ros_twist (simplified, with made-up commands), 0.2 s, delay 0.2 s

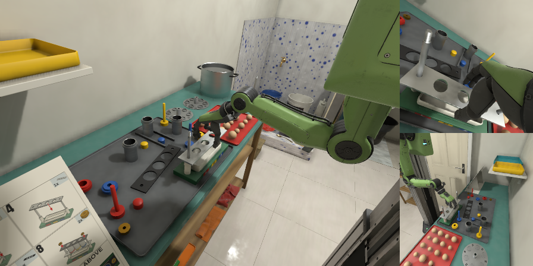R 427 -172 103, 3 2 -100, 100 -7 2, 63, tips 15 7 124, 24 85 126, 6 85 125, -10 40 66. Base. Camera 122 386 545, 43 -72 -55, -83 -55 7

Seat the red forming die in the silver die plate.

twist: {linear: {x: 0.000, y: -0.001, z: 0.042}, angular: {x: 0.00, y: 0.00, z: 0.00}}
gripper: {position: 0.062}
thumb: {thumb_x: 0.000, thumb_y: 0.000, thumb_z: 0.000}
index: {index_x: 0.000, index_y: -0.005, index_z: 0.000}
middle: {middle_x: 0.000, middle_y: 0.000, middle_z: 0.000}
ring: {ring_x: 0.000, ring_y: 0.000, ring_z: 0.000}
cmd_vel: {linear: {x: 0.000, y: 0.000}, angular: {z: 0.00}}
